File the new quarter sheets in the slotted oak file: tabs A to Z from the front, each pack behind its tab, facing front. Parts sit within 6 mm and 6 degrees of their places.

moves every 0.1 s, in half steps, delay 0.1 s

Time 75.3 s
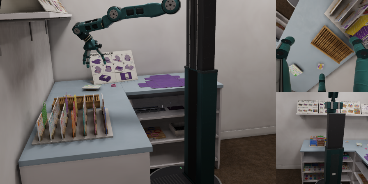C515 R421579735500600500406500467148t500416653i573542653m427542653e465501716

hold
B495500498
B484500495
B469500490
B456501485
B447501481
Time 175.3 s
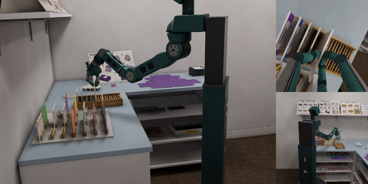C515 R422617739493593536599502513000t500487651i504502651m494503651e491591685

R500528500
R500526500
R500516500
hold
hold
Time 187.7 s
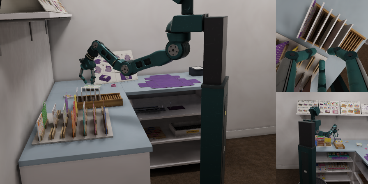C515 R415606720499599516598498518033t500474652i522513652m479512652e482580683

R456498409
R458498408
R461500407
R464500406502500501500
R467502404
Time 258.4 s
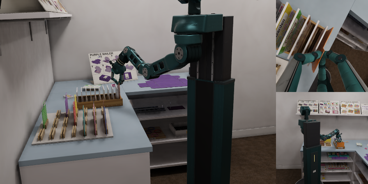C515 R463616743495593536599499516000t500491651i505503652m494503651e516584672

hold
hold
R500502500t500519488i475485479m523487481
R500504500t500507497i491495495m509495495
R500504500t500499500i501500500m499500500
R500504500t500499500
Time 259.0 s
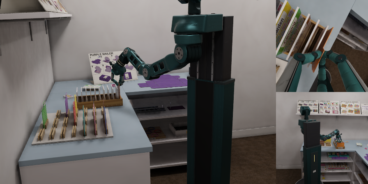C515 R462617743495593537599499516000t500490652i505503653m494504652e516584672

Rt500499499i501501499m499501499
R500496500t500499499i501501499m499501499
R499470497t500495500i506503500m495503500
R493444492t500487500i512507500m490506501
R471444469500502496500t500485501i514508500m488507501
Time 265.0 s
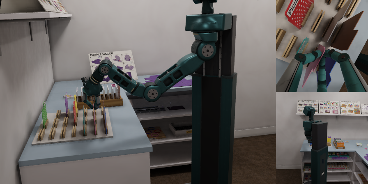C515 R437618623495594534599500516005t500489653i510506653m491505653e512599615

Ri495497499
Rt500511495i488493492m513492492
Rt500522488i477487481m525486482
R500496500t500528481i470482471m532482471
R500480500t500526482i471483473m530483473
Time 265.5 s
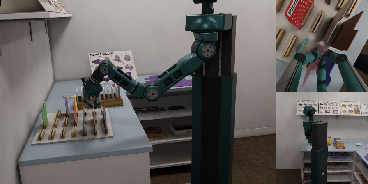C515 R437618623495594534599500516000t500490652i506503652m494503651e512599615

R500456500t500526482i470483472m530483473
R500428500t500526483
R500406500
R500398500
R499396497500498500500
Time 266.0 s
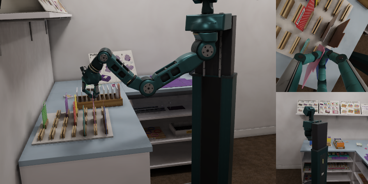C515 R437601623494594534599500516000t500491652i505503651m494503651e508592614

R489404494501490498500
R476416490502482496500
R465444484505474496500
R457470479505466496500
R455488474502464496500
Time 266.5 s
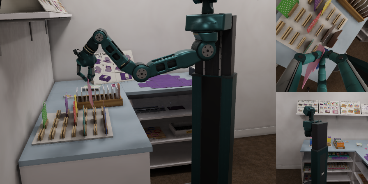C515 R431580621492593535595497532000t500491652i505503651m495503651e500573613

R456494472500464500500
R457500470499464502500
R458504469497462501500
R460508465495462502500
R461512462494464503500
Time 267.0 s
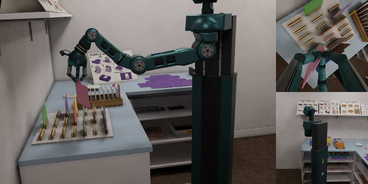C515 R419579612481593531578495562000t500491652i505503651m495503651e497563613

R469514465494470503500
R476510474494478503500
R487506486496488503500
R496502495
hold
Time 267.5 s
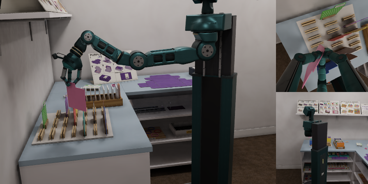C515 R412582605474594522564499577000t500491652i505503651m495503651e497558614

hold
B499500499
B491500492
B478500478
R503496508 B463501462
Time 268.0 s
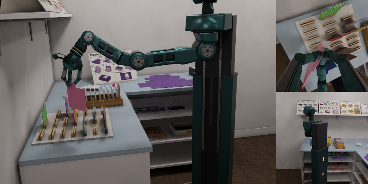C515 R412583609474594523565499576000t500491652i505503651m495503651e497558616

B452502450
R505492516 B446503445
B445503445
R502500496 B451502452
B462502464
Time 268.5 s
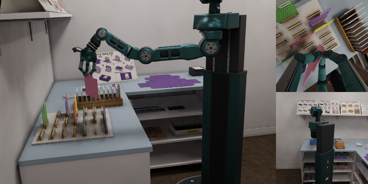C515 R425582667479594527578500562000t500491652i505503651m494503651e508557654

R498502490 B477501477
B491501490
R493504487 B499500490
B501500476
R499500502 B501500458
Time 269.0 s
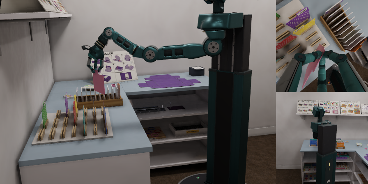C515 R432582686481594529583500556000t500491652i505503651m495503651e516558670

B500500444
R503498511 B500500435
B500500431
B500501431
B500501435
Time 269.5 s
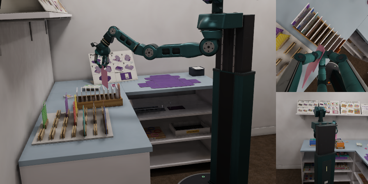C515 R440582728488594532593500536000t500491652i505503651m495503651e517558691

B500501443
B500501455
B500501470
R498498495 B500501486
R497498492
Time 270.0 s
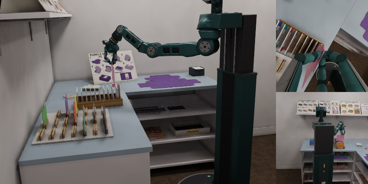C515 R452582757494594533598500519000t500491652i505503651m495503651e523558710

hold
hold
hold
R503528506499500502500 B500500500
R506558510496500503500
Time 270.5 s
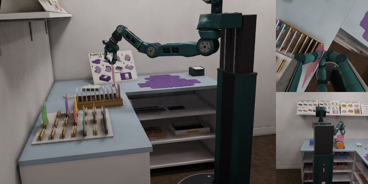C515 R451582756493594534598500519000t500491652i505503651m495503651e523558710

R505580507
R501584503
R500584500
R499574497
R501554498
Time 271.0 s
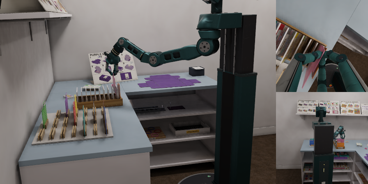C515 R452604758493594532598501519000t500491652i505503651m494503651e526572710

R501536498
R500528500
R500530500
R500530500
R501526498
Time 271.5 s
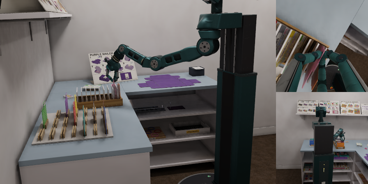C515 R452614758493594532598501519000t500491652i505503651m495503651e527578709

R500514500
R500504500
hold
hold
R500502500t500514492i484490488m517490488
R500504500t500501500i499500500m501500500
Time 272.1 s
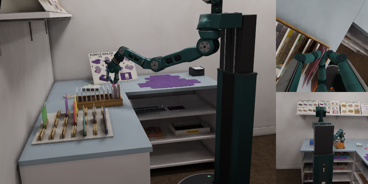C515 R452617758493594532598501519000t500491652i505503651m494503651e528579708

R500504500t500499500i501500500m499500500
R500504500t500499500i501501500m499501500
Rt500499499i501501499m499501499
R501496498t500499499i502501499m498501499
R499470497t500492499i509505500m492505500
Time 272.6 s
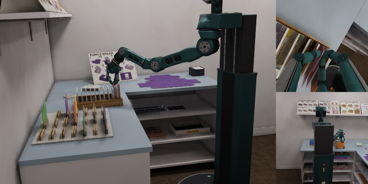C515 R452618758493594532598501519004t500487652i508504652m492505651e528580708

R495444488501498498500t500484499i516509500m486508501
R482444457503490495500t500488500i513507501
R470462423506482489500t500495501
R465478404507478486500
R467490396508476484500
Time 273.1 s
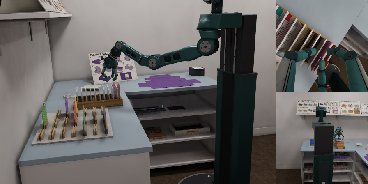C515 R448607746494594534596496528034t500474652i522513652m479512652e524575704

R472496395508476484500
R475494394509476487500
R477494393509476487500
R482498393509474487500
R486498393511474488500
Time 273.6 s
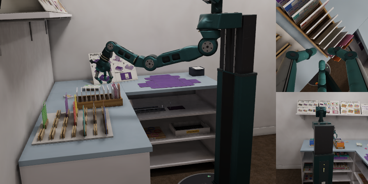C515 R441605717498591542585480548034t500475653i522513652m478513652e517574688

R490498391511476488500
R494496391512476486500
R499498391511476488500
R503500391511476488500
R508502391511474488500
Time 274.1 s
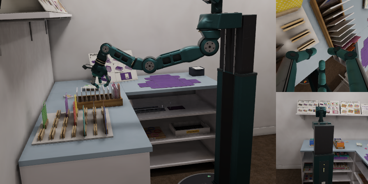C515 R439605688497586551569464563034t500475653i522513652m478513652e514573670

R511502390513474489500
R516506393513476489500
R520506393513476489500
R523506397512476490500
R522506412511480492500
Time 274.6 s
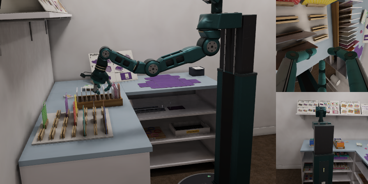C515 R443606659493580560548450572034t500475653i522513652m478513652e515574651

R520504432510484494500
R512502464
R505502491501498498500
R499500502
R499500502
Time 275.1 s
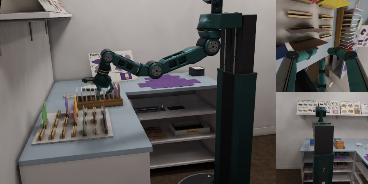C515 R446606647490576564539444573034t500475653i522513652m478513652e518576641

R500504500t500503500i498499500m502499500
R497526501t500505500i496498500m504498500
R496546503t500506500
R499550502t500505500i496498500m504498500
R502544501t500505500i496498500m504498500
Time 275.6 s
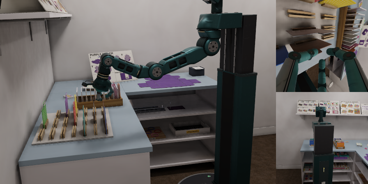C515 R446613647490576564539444573026t500480653i519511652m481511652e518577642

R503532499t500505500i496498500m504498500
R503518499t500505500i496497500m504498500
R502508501t500505500i496497500m504498500
R502504501t500505500i496497500m504498500
Rt500505500i495497500m504498500
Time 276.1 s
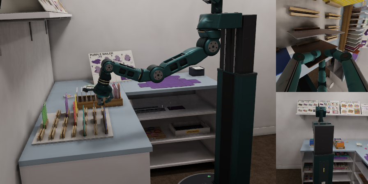C515 R446619647490576564539444573012t500488653i513508653m487508652e520581642

R500500500t500506500i495497500m504498500
Rt500506500i495497500m504498500
Ri495497500m501500500
Rt500502499i497498499m502499499
Rt500512493i487492491m514492491
Rt500522486i476486480m526485481
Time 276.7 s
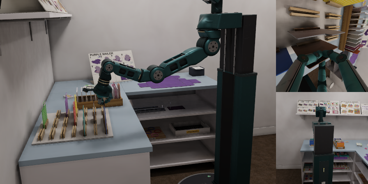C515 R446619647490576564539444573001t500493653i507504653m490506653e520582642

Rt500528480i469482471m533481472
R500500500t500525482i472484475m529483476
R500496500t500520487i478487483m523487483
R500478500
R500456500
R500430500
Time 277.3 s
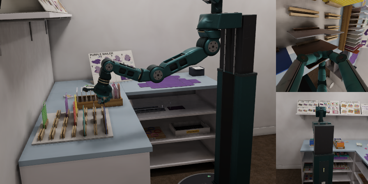C515 R446618647490576564539444573000t500494652i506503651m491505652e520581642

R500408500
R500396500
R500396504
R495406522
R487422545501500498500
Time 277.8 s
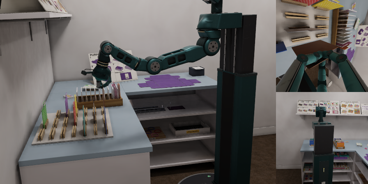C515 R446593647490577563539444574000t500494652i506503652m492505652e516568641

R481450574
R479476595
R482492603501498498500
R483494604
R488492604
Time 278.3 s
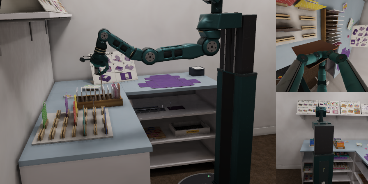C515 R441581668490576564537443573000t500494652i506503652m492505652e511558653

R492492605
R497496605500498500500
R500500606
R503502606
R507504603
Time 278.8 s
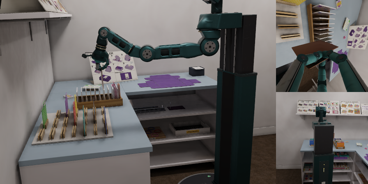C515 R440580697490576564536443574000t500494652i506503652m492505652e510556670

R512504606
R516506603499498502500
R518506602
R522508600
R520506585
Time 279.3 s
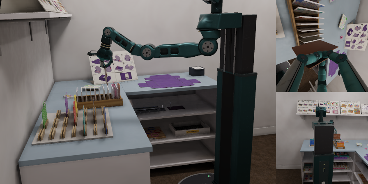C515 R443582725489577563536444575000t500494652i506503652m492505652e513557687

R518506564
R511500535501500503500
hold
hold
hold
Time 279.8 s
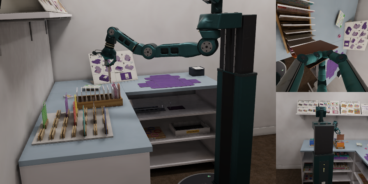C515 R447583740488577563537444575000t500494652i506503652m492505652e516557695

hold
hold
R500530500497502501500
R497562501
R497580501497502501500
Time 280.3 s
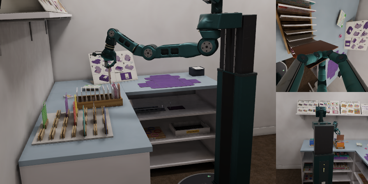C515 R447587740488577563538445575000t500494652i506503652m492505652e516559695

R497582501
R500582500
R503572499
R503554499
R500536500
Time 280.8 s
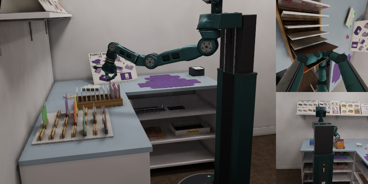C515 R446608740488578562538446575000t500494652i506503652m492505652e519572695

R500528500
R500528500
R500530500
R500526500
R501516498
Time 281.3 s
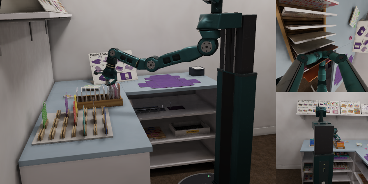C515 R446616740488578562538446575000t500494652i506503652m492505652e520576694

hold
hold
hold
R500502500t500515491i483490488m518490488
Rt500505497i494496496m506496496
R500504500t500499500i501500500m499500500
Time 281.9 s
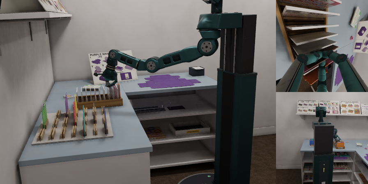C515 R446618740488578562538446575000t500494653i506503652m491505652e520578694

R500504500t500499500
Rt500499500i501501500m499500500
R500496500t500498499i502501499m499501499
R500470500500502500500t500494499i504503499m496502499
R496444498501504503500t500488499i509505500m490506499
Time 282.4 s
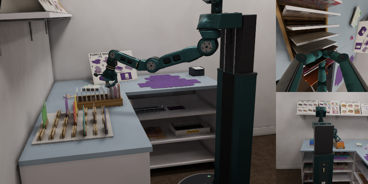C515 R446618740488578562538446575005t500491653i508505652m488507652e520578694

R491440491497516510500t500484500i513507501m487508500
R487456486494526515500t500489500m491505501
R483474484492530519500m497502501
R482488483492532519500
R481496481492530519500
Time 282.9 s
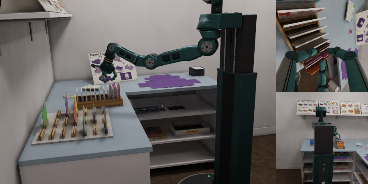C515 R443606737491579561559455567034t500475652i521512652m477513652e518573693

R480496478490528519500
R478498477489528521500
R477498474489528521500
R476496472487528520500
R474494473484526521500
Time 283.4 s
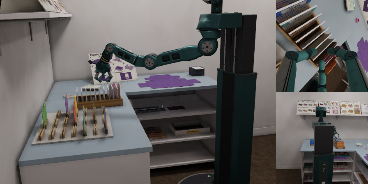C515 R437606730492584554582474551034t500475652i522512652m478513652e517572690

R474494473483524523500
R473494470483524523500
R472496467483524523500
R470498466483522523500
R470502466481520524500
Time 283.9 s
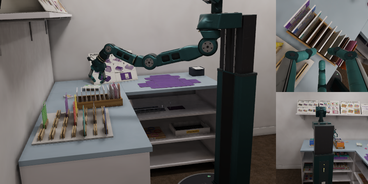C515 R430604722486589543595500532034t500475652i522512652m478513652e516572687

R469504465479520523500
R467506464479520523500
R468506463478518525500
R468510463476516524500
R466510462477514522500
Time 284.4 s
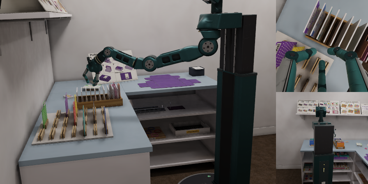C515 R421606712472592528596525512034t500475652i522513652m478513652e516574684

R470508466481512519500
R478508473484510517500
R490504485
R497502496
R500500500499500502500
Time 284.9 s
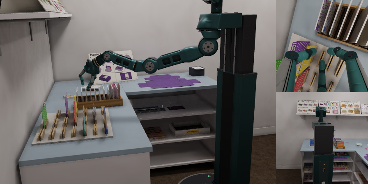C515 R414608704462591518592539499034t500475652i522513652m478513652e516576681

R500500500
hold
B501500500
B507500503
B520500509
